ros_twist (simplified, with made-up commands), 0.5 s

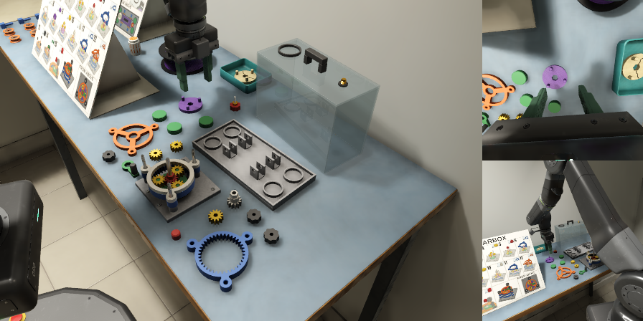R 549 268 72, 0 0 -100, 93 36 0, 57. Base. Camera 407 -542 567, 22 70 -68, 95 -31 -1

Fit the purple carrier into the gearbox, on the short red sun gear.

twist: {linear: {x: -0.021, y: -0.011, z: -0.045}, angular: {x: 0.01, y: -0.01, z: 0.39}}
gripper: {position: 0.057}
cmd_vel: {linear: {x: 0.000, y: 0.000}, angular: {z: 0.000}}
